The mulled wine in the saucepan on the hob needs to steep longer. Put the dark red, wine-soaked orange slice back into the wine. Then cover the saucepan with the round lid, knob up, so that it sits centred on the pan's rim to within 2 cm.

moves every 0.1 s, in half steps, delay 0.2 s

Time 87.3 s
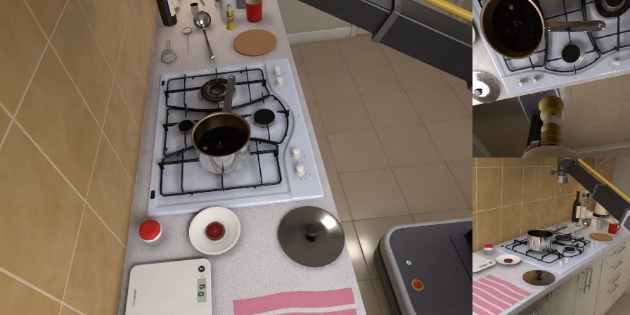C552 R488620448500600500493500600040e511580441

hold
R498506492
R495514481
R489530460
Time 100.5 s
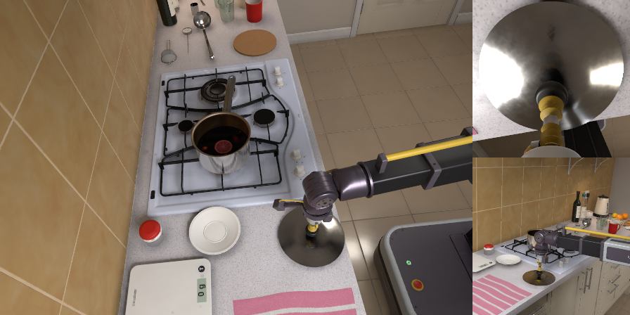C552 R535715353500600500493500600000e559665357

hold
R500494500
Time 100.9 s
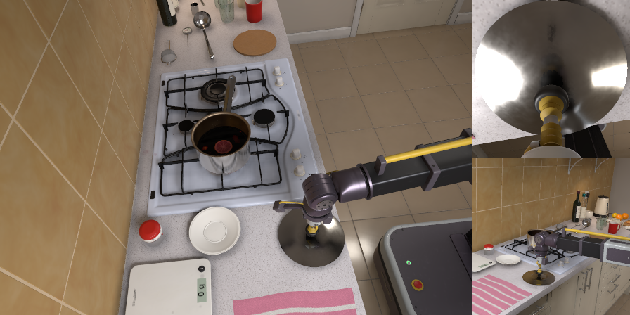C552 R535716353500600500493500600000e559665357

R500438500
R500416500
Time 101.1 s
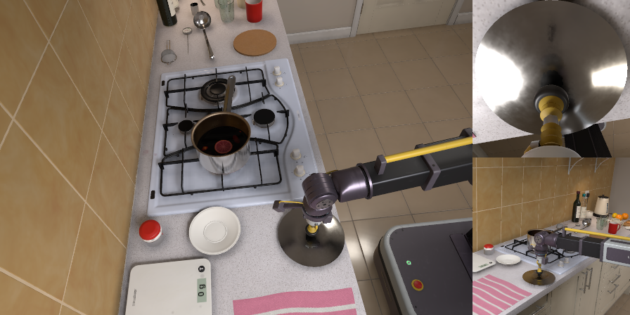C552 R535713353500600500493500600000e559662357

R500396500
R496388507
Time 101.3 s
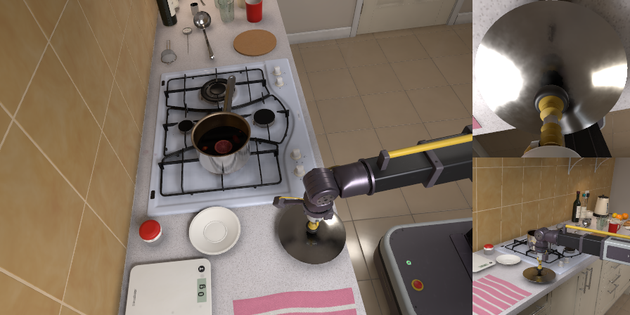C552 R535706353500600500493500600000e559655357

R486390515
R472400530
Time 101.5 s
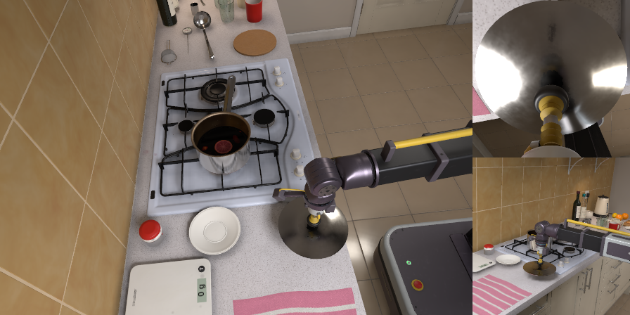C552 R535695353500600500493500600000e559645358

R459412547
R443434566
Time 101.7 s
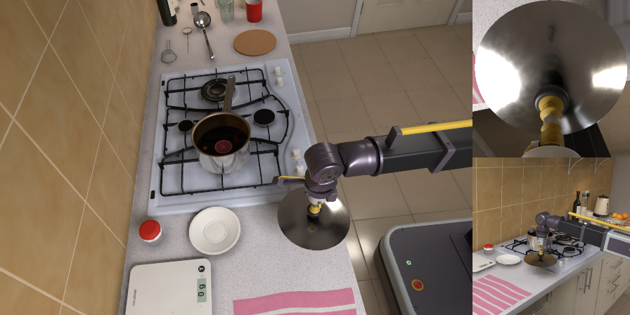C552 R533684355500600500493500600000e557636360

R431458577
R425480583
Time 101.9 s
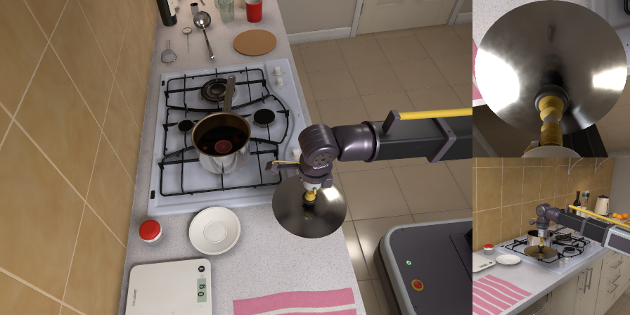C552 R528675361500600500493500600000e551630365

R424492585
R426498586
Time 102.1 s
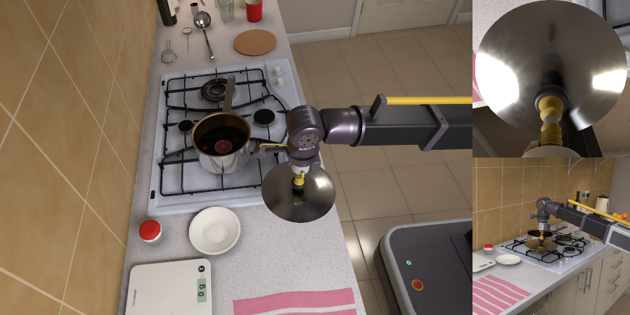C552 R521672369500600500493500600000e543628372

R426502586
R426502586
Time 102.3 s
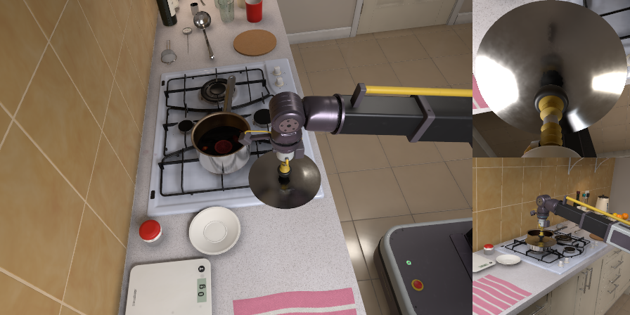C552 R513671378500600500493500600000e536627380

R424502585
R424500585
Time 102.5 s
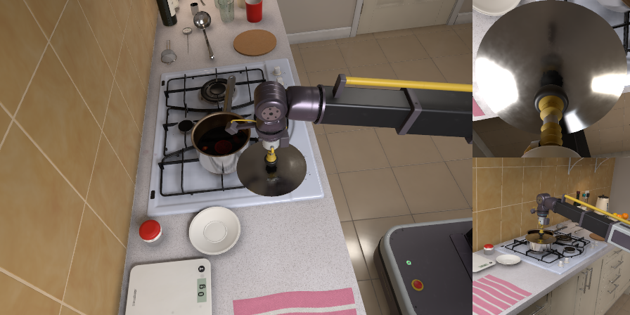C552 R505672387500600500493500600000e528627388

R424500585
R426500586
